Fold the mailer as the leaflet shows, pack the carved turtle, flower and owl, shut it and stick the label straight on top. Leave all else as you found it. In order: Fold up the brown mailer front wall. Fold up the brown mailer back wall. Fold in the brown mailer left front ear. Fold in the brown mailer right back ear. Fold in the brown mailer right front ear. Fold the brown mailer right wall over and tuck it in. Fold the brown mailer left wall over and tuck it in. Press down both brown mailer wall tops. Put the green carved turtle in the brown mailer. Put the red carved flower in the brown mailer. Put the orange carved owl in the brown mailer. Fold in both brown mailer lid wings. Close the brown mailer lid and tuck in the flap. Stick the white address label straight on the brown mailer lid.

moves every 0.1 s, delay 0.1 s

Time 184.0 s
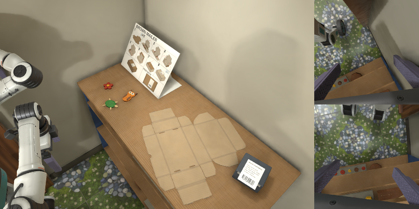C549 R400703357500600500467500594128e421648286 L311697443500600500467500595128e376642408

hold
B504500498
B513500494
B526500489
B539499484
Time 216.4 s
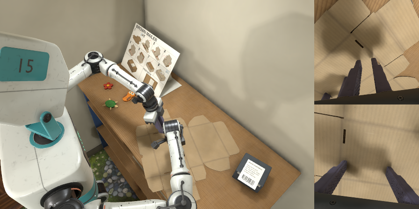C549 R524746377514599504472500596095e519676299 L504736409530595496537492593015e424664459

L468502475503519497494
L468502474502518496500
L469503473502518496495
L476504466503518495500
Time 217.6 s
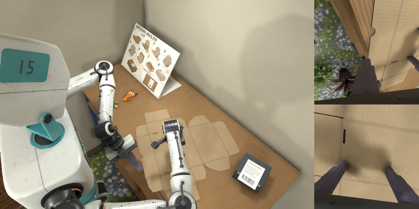C549 R524746377514599504472500596095e519676299 L482744357550584480582461541000e442675443

L504531489
L503521496
hold
hold
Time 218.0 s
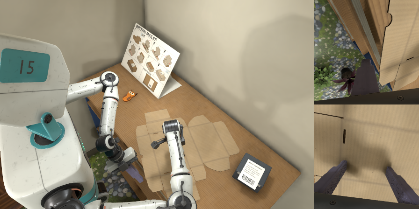C549 R524746377514599504472500596095e519676299 L483754352551583478583459539000e443681440

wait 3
L501500501
hold
hold
L501500500
hold
L502500501
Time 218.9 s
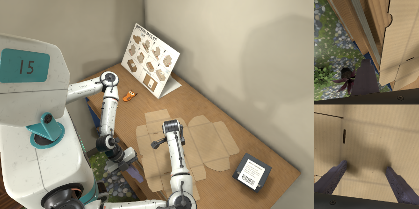C549 R524746377514599504472500596095e519676299 L483753352551583478583459539000e443681440

L509501502
L515500503501499500500
L510493502
L503486500500499498500
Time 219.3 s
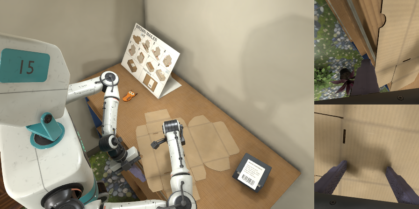C549 R524746377514599504472500596095e519676299 L487752353551583479582459539000e444679440

L501484500500499497500
L503483501501498496500
L507483502501498495500
L510483502501498494500
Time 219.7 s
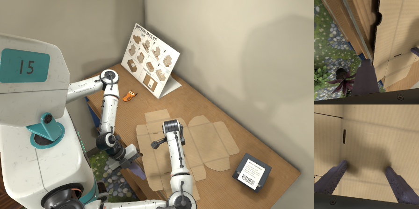C549 R524746377514599504473500596095e519676299 L487745353556581482579454540000e444677440

L513483503501498494500
L514485506501498494500
L513487519502497495500e494490510
L509491534503497495500e485487521
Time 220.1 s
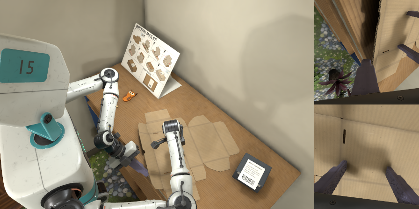C549 R524746377514599505473499596095e519677299 L491739356562577485574447541000e444674441

L507494544506497496500
L506495545508498498500
L507495546510498499500
L507495546510498499500
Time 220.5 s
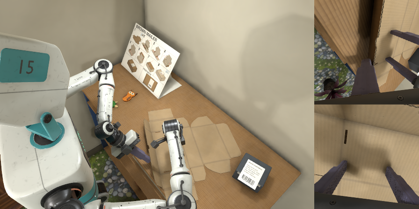C549 R524746377515599504474500597094e519676300 L492736374565575493572441536000e436667450

L507496546510498499500
L508497544511498499500
L514500536513498499500e497485502
L521504527515498499500
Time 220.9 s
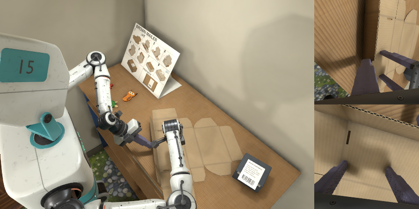C549 R524746377515599504475500597094e519676299 L495734390566575505571435527000e430661455

L527514520514498497500
L528520514511498496500
L518517508507498497500
L507510504
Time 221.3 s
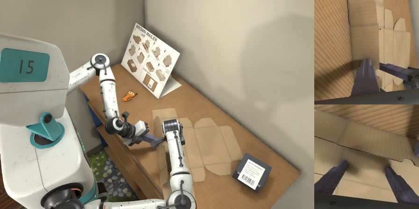C549 R524746377515599504475500597094e519676300 L504738395570569518567428518000e436664449

hold
L500504503500499503500
L494499504499499508500
L486493504497500514500
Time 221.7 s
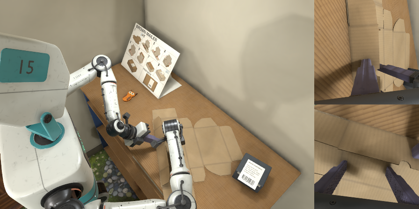C549 R524746377514599504475500597094e519676300 L503738395567572518570431518000e436662450

L479490500496500517500
L475490497496499517500
L478485496495497516500
L483479498494494515514e493479501
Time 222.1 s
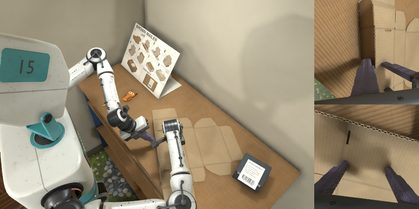C549 R524746377514599504475500597094e519676300 L493732394548587513583450524000e432654452

L491476501493492514500e494481500
L499476502493492514540e496487500
L512481504493491513540e504493494
L522487505494491512540
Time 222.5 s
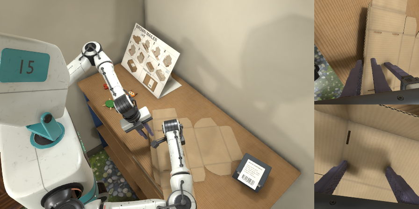C549 R524746377515599504475500597094e519677299 L493722395528596508587471539040e431648451

L517494503496494507530
L507499501
L502501501500499500500
hold
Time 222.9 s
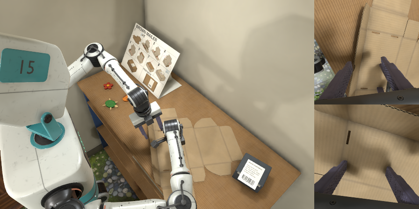C549 R524746377514599504475500597094e519677299 L497720396522597506587478545070e434648449

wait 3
L501501500
hold
hold
R498511495 L507502509498493500503
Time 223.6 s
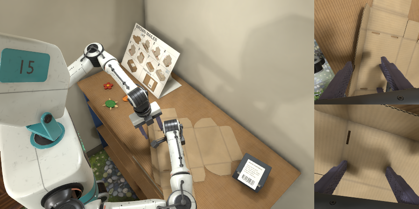C549 R524746377514599504475500597094e519677300 L497721396522597506587478545070e434648449

R498509495499499501500 L513503517496486501505
R497509494499496501500 L515503521494483501500
R495509494499493501500 L514503521494482500508
R495509494499491501500 L514502521495482500500
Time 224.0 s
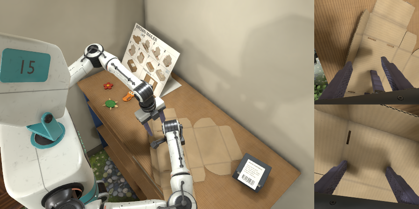C549 R524746377514599505470500595094e519677299 L502722405520598503573483566078e432651451

R495509494499491501500 L514503520495483501503
R495509493499490502500 L515503520495483501500
R495509493499491502500 L515503521495483500500e500503501
R497509495499494501500 L515503521495483500500e499501501
